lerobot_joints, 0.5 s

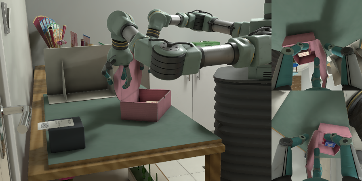R joints 102 34 -91 95 -106 85 63, 567 -87 179, 21 33 -92, -89 45 -4, 49, tips 0 -33 146, 28 16 146, -28 17 147. L joints 86 45 -65 93 -122 109 38, 569 213 180, 20 -33 -92, 90 43 4, 50, tips 0 33 147, 29 -17 147, -28 -16 146. Torso joints 242. Base. Camera 90 1405 439, 32 -92 -23, -95 -32 -4
{"right_j1.pos": 101.9, "right_j2.pos": 33.7, "right_j3.pos": -91.4, "right_j4.pos": 94.8, "right_j5.pos": -105.8, "right_j6.pos": 84.6, "right_j7.pos": 63.2, "right_grip.pos": 35, "right_thumb_x.pos": 0.0, "right_thumb_y.pos": -32.8, "right_thumb_z.pos": 146.4, "right_index_x.pos": 28.1, "right_index_y.pos": 16.0, "right_index_z.pos": 146.3, "right_middle_x.pos": -28.1, "right_middle_y.pos": 16.6, "right_middle_z.pos": 146.6, "left_j1.pos": 85.5, "left_j2.pos": 45.4, "left_j3.pos": -65.1, "left_j4.pos": 92.9, "left_j5.pos": -122.4, "left_j6.pos": 108.6, "left_j7.pos": 37.6, "left_grip.pos": 35, "left_thumb_x.pos": 0.0, "left_thumb_y.pos": 33.0, "left_thumb_z.pos": 146.7, "left_index_x.pos": 28.6, "left_index_y.pos": -16.7, "left_index_z.pos": 146.8, "left_middle_x.pos": -28.2, "left_middle_y.pos": -16.1, "left_middle_z.pos": 146.4, "t1.pos": 242.1, "forward.pos": 0.0, "left.pos": 0.0, "turn_left.pos": 0.0}

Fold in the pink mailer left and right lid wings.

{"right_j1.pos": 102.2, "right_j2.pos": 31.7, "right_j3.pos": -91.4, "right_j4.pos": 100.6, "right_j5.pos": -115.9, "right_j6.pos": 85.2, "right_j7.pos": 93.1, "right_grip.pos": 35, "right_thumb_x.pos": 0.0, "right_thumb_y.pos": -32.8, "right_thumb_z.pos": 146.9, "right_index_x.pos": 28.5, "right_index_y.pos": 16.1, "right_index_z.pos": 146.3, "right_middle_x.pos": -28.4, "right_middle_y.pos": 16.9, "right_middle_z.pos": 146.6, "left_j1.pos": 81.8, "left_j2.pos": 44.2, "left_j3.pos": -60.6, "left_j4.pos": 101.5, "left_j5.pos": -133.4, "left_j6.pos": 110.3, "left_j7.pos": 64.4, "left_grip.pos": 35, "left_thumb_x.pos": 0.0, "left_thumb_y.pos": 32.9, "left_thumb_z.pos": 147.1, "left_index_x.pos": 28.9, "left_index_y.pos": -16.9, "left_index_z.pos": 146.9, "left_middle_x.pos": -29.0, "left_middle_y.pos": -16.7, "left_middle_z.pos": 146.1, "t1.pos": 244.9, "forward.pos": 0.0, "left.pos": -0.1, "turn_left.pos": 0.0}
